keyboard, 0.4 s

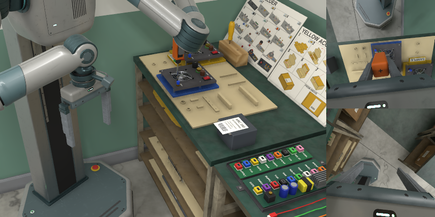R -207 728 939, 0 100 0, -64 0 -77, 128. L 77 808 1641, 0 100 0, -42 0 91, 42. Base. Camera 1027, 1 57 82, 100 -1 0

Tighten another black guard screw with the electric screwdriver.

L> f9 x10
